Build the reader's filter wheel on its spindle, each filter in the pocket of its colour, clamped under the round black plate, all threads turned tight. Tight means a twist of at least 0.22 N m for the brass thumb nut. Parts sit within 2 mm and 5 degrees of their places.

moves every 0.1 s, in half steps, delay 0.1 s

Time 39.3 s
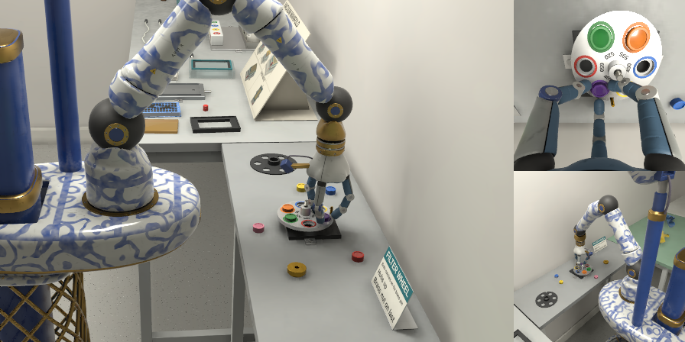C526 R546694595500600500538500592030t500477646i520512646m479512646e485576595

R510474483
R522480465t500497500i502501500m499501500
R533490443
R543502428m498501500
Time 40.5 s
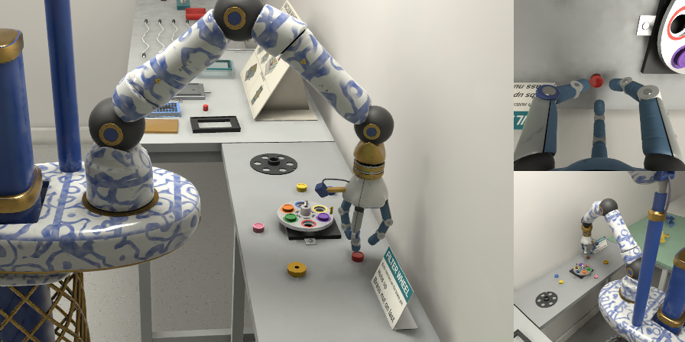C526 R562694568500600501538499592035t500474646i522513646m478513646e496586584

hold
hold
R499510496
R497520494
R497526494
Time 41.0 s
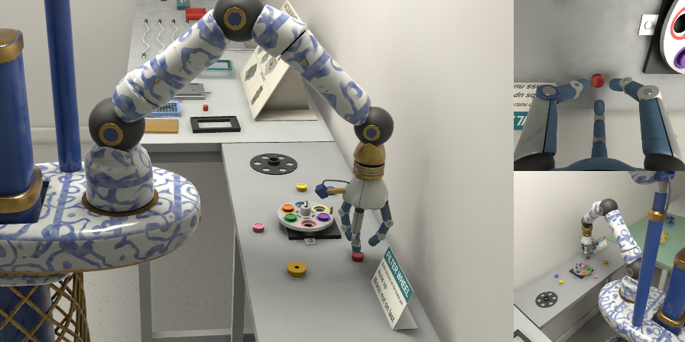C526 R562696567500600500538500592035t500474646i522513646m478513646e497586584

R498526498
R500522500
R500516502
R500508500
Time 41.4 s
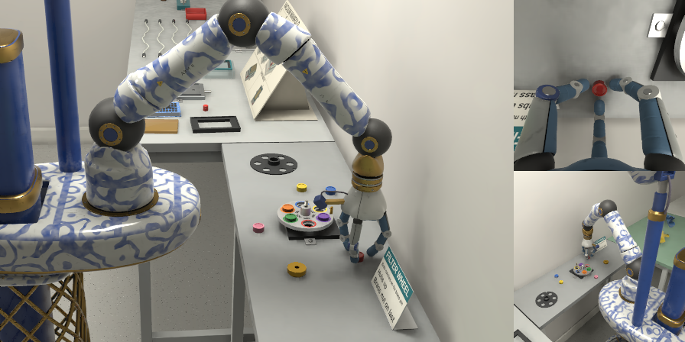C526 R562701567500600500538500592035t500474646i522513646m478513646e499588583

hold
hold
Rt500502500i498499500m502499500
Rt500504500i497498500m504498500
Rt500504500i497498500
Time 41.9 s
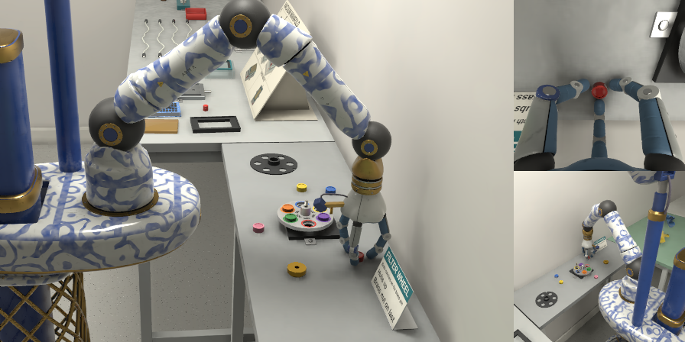C526 R562701567500600500538500592032t500476646i521512646m479512646e499589583

Rt500504500i496498500m504498500
Rt500504500i496498500m504498500
Rt500504500m504498500
Rt500504500i496498500m504498500
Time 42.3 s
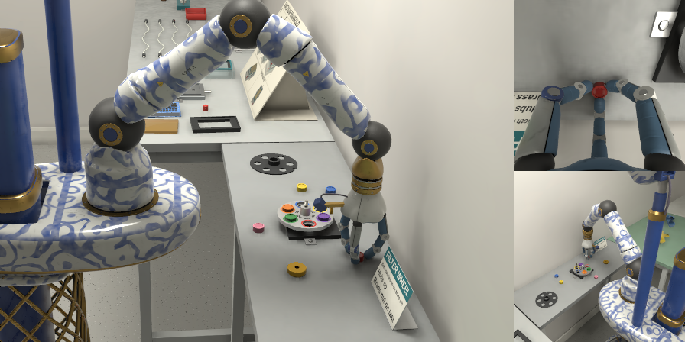C526 R562701567500600500538500592022t500481647i517510647m484510647e499589583

Rt500501499i499499499m501499499
Rt500504498i495497497m505496497
Rt500507497i491494495m509494495
R500498500t500508497i490494495m511494495
R500490500
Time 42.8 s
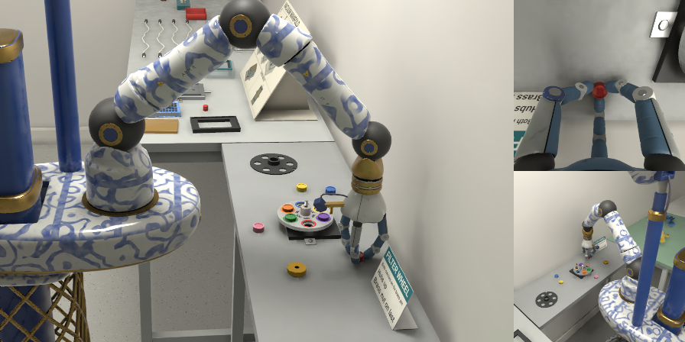C526 R562701567500600500538500592020t500482646i516509646m484509646e499589583

R498480502
R489466511m509494495
R477456521
R455454540
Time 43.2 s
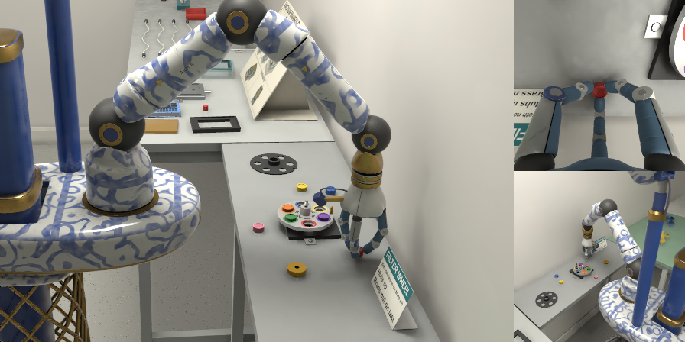C526 R560696568500600500538500592020t500482646i516509646m485509646e495584585

R438460554
R430470564
R430482564
R440494554
